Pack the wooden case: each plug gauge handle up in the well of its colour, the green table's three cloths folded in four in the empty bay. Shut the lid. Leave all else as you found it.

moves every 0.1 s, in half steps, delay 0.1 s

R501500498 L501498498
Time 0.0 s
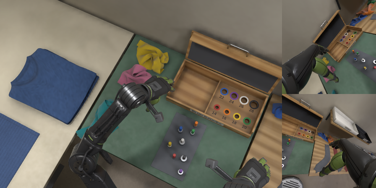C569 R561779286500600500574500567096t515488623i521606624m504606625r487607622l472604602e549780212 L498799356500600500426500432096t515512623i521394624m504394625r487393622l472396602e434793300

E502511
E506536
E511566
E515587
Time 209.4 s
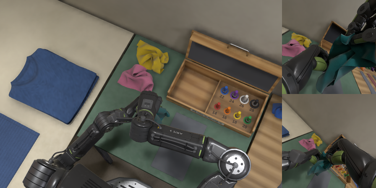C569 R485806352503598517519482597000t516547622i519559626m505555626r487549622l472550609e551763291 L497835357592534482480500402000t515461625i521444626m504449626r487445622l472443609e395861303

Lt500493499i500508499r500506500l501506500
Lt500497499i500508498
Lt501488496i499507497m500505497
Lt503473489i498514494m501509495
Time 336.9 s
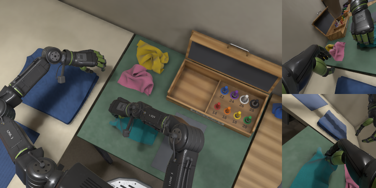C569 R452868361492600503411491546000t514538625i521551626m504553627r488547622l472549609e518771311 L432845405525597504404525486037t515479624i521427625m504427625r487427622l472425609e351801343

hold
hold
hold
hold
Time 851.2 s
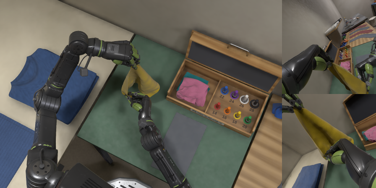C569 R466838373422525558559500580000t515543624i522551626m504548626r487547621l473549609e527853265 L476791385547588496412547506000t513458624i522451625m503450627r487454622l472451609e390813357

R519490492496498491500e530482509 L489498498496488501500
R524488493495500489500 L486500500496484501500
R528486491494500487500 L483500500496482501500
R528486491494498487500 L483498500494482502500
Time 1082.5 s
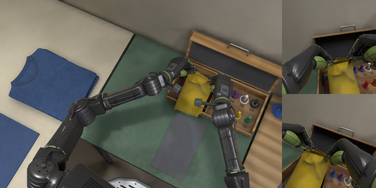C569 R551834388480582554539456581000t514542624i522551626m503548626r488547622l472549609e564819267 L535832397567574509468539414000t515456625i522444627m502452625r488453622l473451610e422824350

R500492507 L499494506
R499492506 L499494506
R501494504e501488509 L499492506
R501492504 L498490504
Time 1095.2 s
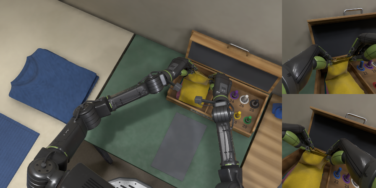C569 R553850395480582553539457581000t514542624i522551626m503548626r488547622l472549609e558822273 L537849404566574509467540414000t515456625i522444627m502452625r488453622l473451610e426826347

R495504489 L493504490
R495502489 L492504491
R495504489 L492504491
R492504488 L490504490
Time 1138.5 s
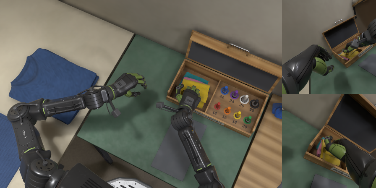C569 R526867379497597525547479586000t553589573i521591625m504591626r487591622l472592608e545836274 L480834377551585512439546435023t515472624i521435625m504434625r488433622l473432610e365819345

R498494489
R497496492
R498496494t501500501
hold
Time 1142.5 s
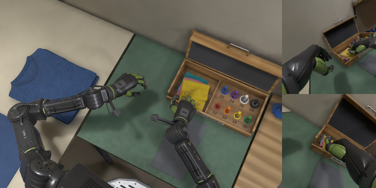C569 R520863365497597525546479586000t552588572i521591625m504591626r487591622l472592608e548839266 L480834377551585512439546435023t515472624i521435625m504434625r488433622l473432610e365819345

R515460504
R518462509
R523466513
R526470514502500499500
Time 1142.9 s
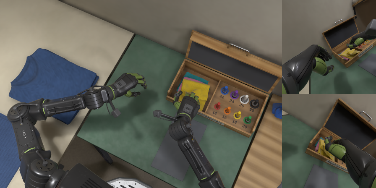C569 R524855367498597525546479586000t553588573i521591625m504591626r487591622l472592608e550836269 L480834377551585512439546435023t515472624i521435625m504434625r488433622l473432610e365819345

R527470515
R527472515503500501500
R528470517
R526472516502500499500
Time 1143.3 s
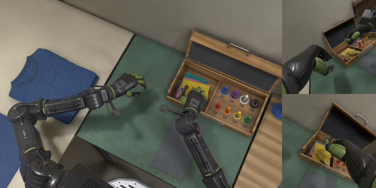C569 R530849371498597526546478586000t553588573i521591625m504591626r487591622l472592608e552832271 L480834377551585512439546435023t515472624i521435625m504434625r488433622l473432610e365819345

R525472515
R520476511502500499500
R516482509
R511488505
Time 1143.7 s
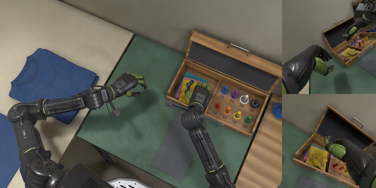C569 R535844375499596527546477586000t553588573i521591625m504591626r487591622l472592608e553829273 L480834377551585512439546435023t515472624i521435625m504434625r488433622l473432610e365819345

Rt499500499
R502496499
R501496497502502499500t499500499
hold
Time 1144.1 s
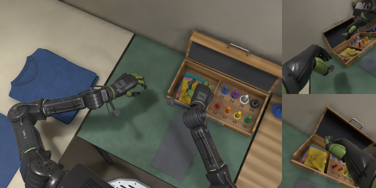C569 R536843375499596527546477586000t552588573i521591625m504591626r487591622l472592608e554828274 L480834377551585512439546435023t515472624i521435625m504434625r488433622l473432610e365819345

Rt501500501
Rl500507497
hold
Rl499506497
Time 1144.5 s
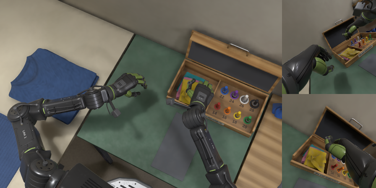C569 R536843375499596527547476585000t553588573i521591625m504591626r487591622l472595607e553828274 L480834377551585512439546435023t515472624i521435625m504434625r488433622l473432610e365819345

Rl498506497
Rl498506497
Rl499505497
Rl499506497
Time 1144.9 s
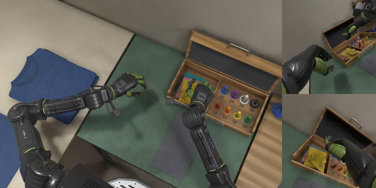C569 R536843375499596527547476585000t553588573i521591625m504591626r487591622l471602604e553828274 L480834377551585512439546435023t515472624i521435625m504434625r488433622l473432610e365819345

Rl498507496
Rl497510494
Rl498507495
hold
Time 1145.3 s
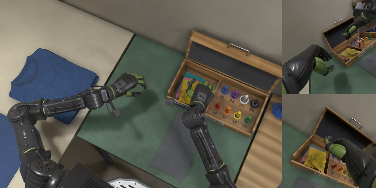C569 R536843375499596527547476585000t553588573i521591625m504591626r487591622l468610598e553828274 L480834377551585512439546435023t515472624i521435625m504434625r488433622l473432610e365819345

hold
R502502499501496502500
R503508501499492503500t499500499e508494494
R505514504499486503500
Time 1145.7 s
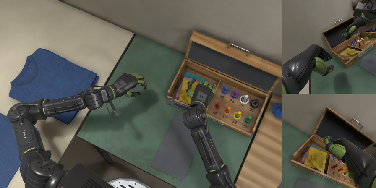C569 R536843375498596527546476586000t553588573i521591625m504591626r487591622l468613596e554828273 L480834377551585512439546435023t515472624i521435625m504434625r488433622l473432610e365819345

R506516505501482504500
R507522507502478506500
R506524508500476507500t501500501
R507526510499476506500
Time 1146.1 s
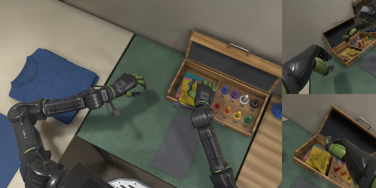C569 R537848377491596526533478592000t552588572i521591625m504591626r487591622l468613596e556827271 L480834377551585512439546435023t515472624i521435625m504434625r488433622l473432610e365819345

R507526510501476504500
R507526510502476506500
R508526509500476507500
R508524509500476507500
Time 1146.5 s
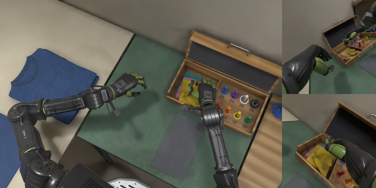C569 R538855380482595523516480597000t553588573i521591625m504591626r487591622l468613596e557826271 L480834377551585512439546435023t515472624i521435625m504434625r488433622l473432610e365819345

R506526508501478504500
R505528507501482504500
R503530505501486504500
R501526502501492502500
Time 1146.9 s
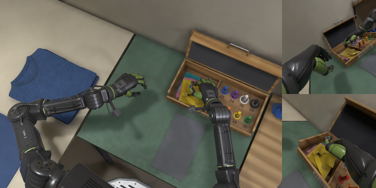C569 R539861382474595520502480598000t553588573i521591625m504591626r487591622l468613596e556825273 L481834377551585512439546435023t515472624i521435625m504434625r488433622l473432610e365819345

R499524498500496500500
R501518497
R501512497
hold
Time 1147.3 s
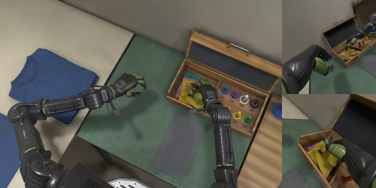C569 R539866382473594519499480598000t553588573i521591625m504591626r487591622l468613596e554827274 L480834377551585512439546435023t515472624i521435625m504434625r488433622l473432610e365819345

Rt499500499
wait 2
R501498497
R501500497t501500501
R501502497
R499506498
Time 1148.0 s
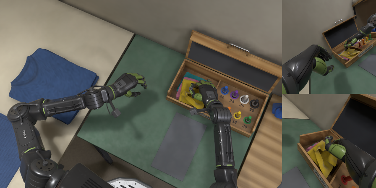C569 R539867382473594519499480598000t552588573i521591625m504591626r487591622l468613596e554827274 L480834377551585512439546435023t515472624i521435625m504434625r488433622l473432610e365819345

R499508498
R498508497
R498508497
R501508497
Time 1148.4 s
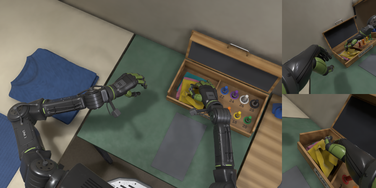C569 R539869382473594519499480598000t553588573i521591625m504591626r487591622l468613596e554828274 L480834377551585512439546435023t515472624i521435625m504434625r488433622l473432610e365819345

R501508497
R499506498
R499504498
hold
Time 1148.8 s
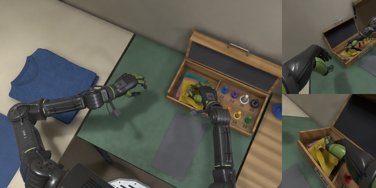C569 R539871382473594519499480598000t553588573i521591625m504591626r487591622l468613596e553829274 L480834377551585512439546435023t515472624i521435625m504434625r488433622l473432610e365819345

hold
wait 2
R499498496t499500499
hold
R500498493
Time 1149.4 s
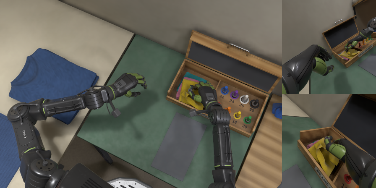C569 R539871382473594519499480598000t553588573i521591625m504591626r487591622l468613596e553829274 L480834377551585512439546435023t515472624i521435625m504434625r488433622l473432610e365819345

R500496490t499499500
R501496487t501500501
R501496487
R501498487
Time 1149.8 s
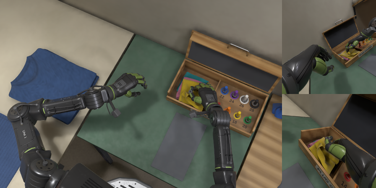C569 R539871380473594519499480598000t552588573i521591625m504591626r487591622l468613596e554829272 L480834377551585512439546435023t515472624i521435625m504434625r488433622l473432610e365819345

R501498487
R500496486500502500500
R500496486
R500498486
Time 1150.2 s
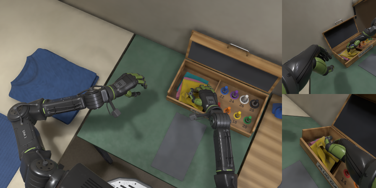C569 R539871378474594519500480598000t553588574i521591625m504591626r487591622l468613596e555830269 L480834377551585512439546435023t515472624i521435625m504434625r488433622l473432610e365819345

R498498487
R498496487500502500500
R498496487
R500498486500502500500
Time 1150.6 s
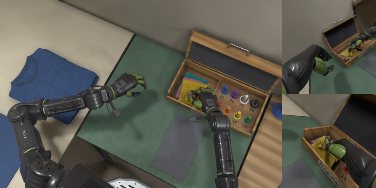C569 R539871375474595520501480598000t553588574i521591625m504591626r487591622l468613596e556830267 L480834377551585512439546435023t515472624i521435625m504434625r488433622l473432610e365819345

R498498487500502500500
R498496487500504500500
R498496487t499500499
R499496488500502500500
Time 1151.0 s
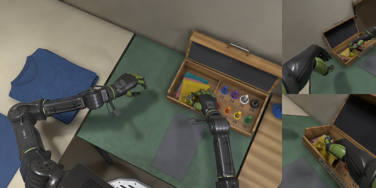C569 R539871373475595520503480598000t553588574i521591625m504591626r487591622l468613596e557831264 L480834377551585512439546435023t515472624i521435625m504434625r488433622l473432610e365819345

R499496488501502502500
R499498491500502500500
R497498492500502500500t499499500
Rt501500501
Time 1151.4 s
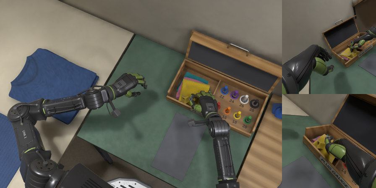C569 R539871371475595521504480598000t552589573i521591625m504591626r487591622l468613596e558831262 L481834377551585512439546435023t515472624i521435625m504434625r488433622l473432610e365819345

hold
hold
Rm500515499r500509500l497504497
Rr499515498
Rm500516498r499515497l497504496
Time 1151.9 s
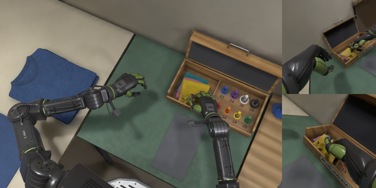C569 R539871371474594521505480598000t553589574i521591625m504594626r487593622l467614596e558831261 L481834377551585512439546435023t515472624i521435625m504434625r488433622l473432610e365819345

Rm500516497r498515496l498504496
Rm500515496r498515495
Rm500515495r498515494l499504496
Rt500500499m500515493r499514493l499504496
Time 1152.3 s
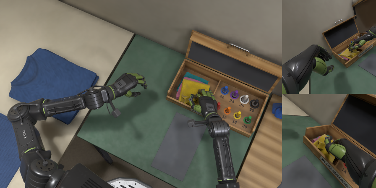C569 R539871371474594521505480598000t553589574i521591625m504616623r485613618l465617592e558831261 L481834377551585512439546435023t515472624i521435625m504434625r488433622l473432610e365819345

Rm500513494r499514492l499503496
Rt500500498m500510495r499511494
Rm500507497r499508495l499502498
R501498497m500505498r500506496l499503496
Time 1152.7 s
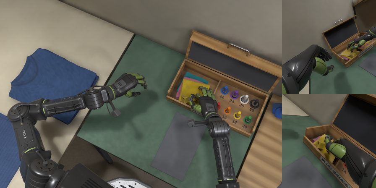C569 R539871371474594521505480598008t553589572i521591625m504632615r484631609l464620590e558831261 L481834377551585512439546435023t515472624i521435625m504434625r488433622l473432610e365819345

Rt500500499m500504498r500506496l499503497
Rm500504498r500505497
R500496500499500496500t499500499m500504498
R502492503498500489500l500500501
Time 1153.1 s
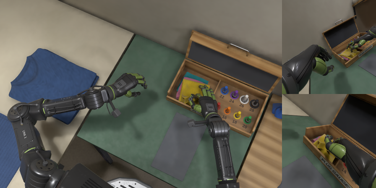C569 R539871371474594521505480598011t553589571i521591625m504638613r484639604l463622587e558831261 L481834377551585512439546435023t515472624i521435625m504434625r488433622l473432610e365819345

R503488508497500485500t499500499m500503498e504484519
R505488511496498481500m500503498
R505488511495498479500t503501499m500503499l500501499
R505488511495498479500t503502498m500503499
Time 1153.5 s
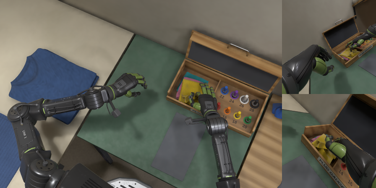C569 R540869372483597519503481598013t552589570i521591625m504642611r483640603l463621588e558829264 L481834377551585512439546435023t515472624i521435625m504434625r488433622l473432610e365819345

R507492510495498479500m500503499
R508496509495500479500
R507498507494500477500m500501499
R509500506495498479500
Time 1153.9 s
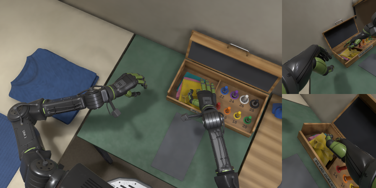C569 R542868375500599514499486599013t555591568i521591625m504647609r483640603l463622587e557827269 L480834377551585512439546435023t515472624i521435625m504434625r488433622l473432610e365819345

R508500504496498483500
R504500502497500488500
R503498501500500493500
hold
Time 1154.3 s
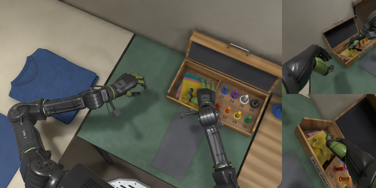C569 R544869376513599511496490599013t555591568i521591625m504647608r483640603l463622587e556825273 L480834377551585512439546435023t515472624i521435625m504434625r488433622l473432610e365819345

hold
hold
R501500497
R501502497
R501502497
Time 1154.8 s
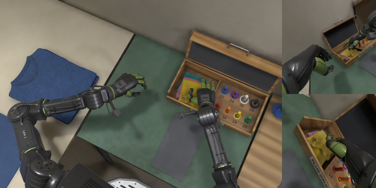C569 R545869377514598511496489599013t555591568i521591625m504647608r483640603l463622587e556825272 L480834377551585512439546435023t515472624i521435625m504434625r488433622l473432610e365819345

R501504497
R502506496
R502506496498500501500
R502506496
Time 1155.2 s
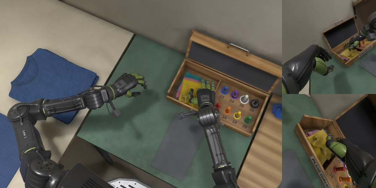C569 R545870376514598511496489599013t555591568i521591625m504647608r483640603l463622587e556826272 L480834377551585512439546435023t515472624i521435625m504434625r488433622l473432610e365819345

R501506497
R501506497
R501504497
hold
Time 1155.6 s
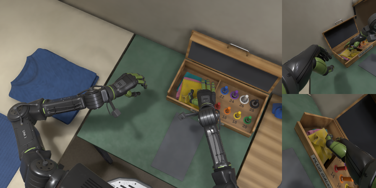C569 R545872376513599510496490599013t555591568i521591625m504647608r483640603l463622587e556826272 L480834377551585512439546435023t515472624i521435625m504434625r488433622l473432610e365819345

hold
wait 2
R501498494
R502498492
R503498491
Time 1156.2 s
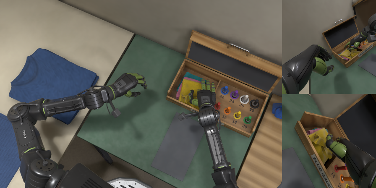C569 R546872376513599510496490599013t555591568i521591625m504647608r483640603l463622587e556827272 L480834377551585512439546435023t515472624i521435625m504434625r488433622l473432610e365819345

R503496491
R503498491
R504498488
R504498488
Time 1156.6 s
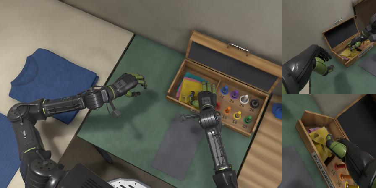C569 R546872374513599510496490599013t555591568i521591625m504647608r483640603l463622587e557827270 L480834377551585512439546435023t515472624i521435625m504434625r488433622l473432610e365819345

R504498488
R503498486
R503498486
R501498487
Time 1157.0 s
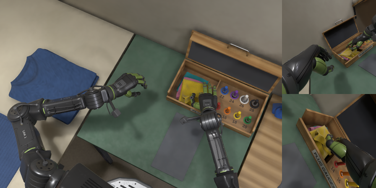C569 R547872372513599511496490599013t555591568i521591625m504647608r483640603l463622587e558827268 L480834377551585512439546435023t515472624i521435625m504434625r488433622l473432610e365819345

R501496487
R503496486502502499500
R501498487
R501498487
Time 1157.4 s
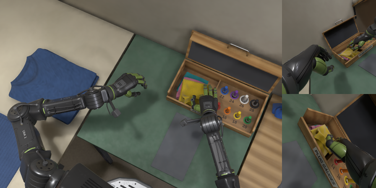C569 R548872369514598511497489599013t555591568i521591625m504647608r483640603l463622587e559827265 L480834377551585512439546435023t515472624i521435625m504434625r488433622l473432610e365819345

R501498487
R500498486500502500500
R498498487
R498496487
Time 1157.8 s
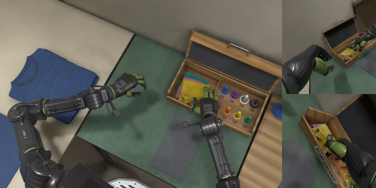C569 R548872367514598511497489599013t555591568i521591625m504647608r483640603l463622587e560828263 L480834377551585512439546435023t515472624i521435625m504434625r488433622l473432610e365819345

R498498487
R497498488498502501500
R497498488
R498498489500502500500
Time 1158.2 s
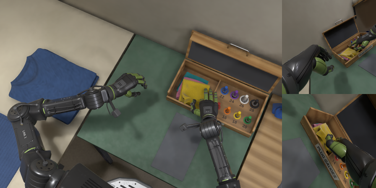C569 R547872365514598511498490599013t555591568i521591625m504647608r483640603l463622587e560828261 L481834377551585512439546435023t515472624i521435625m504434625r488433622l473432610e365819345

R498498489
R497498492
hold
hold
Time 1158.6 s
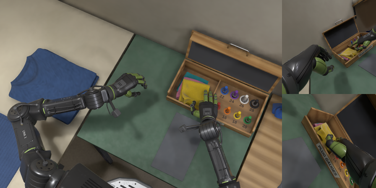C569 R547872363514598510499490599013t555591568i521591625m504647608r483640603l463622587e561828260 L481834377551585512439546435023t515472624i521435625m504434625r488433622l473432610e365819345

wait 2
R499498496
R498498494
R498498494
R497498492
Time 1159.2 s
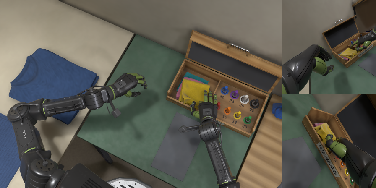C569 R547872362514599510499490599013t555591568i521591625m504647608r483640603l463622587e561828259 L481834377551585512439546435023t515472624i521435625m504434625r488433622l473432610e365819345

R498498489
R498498489
R498500489
R498500489
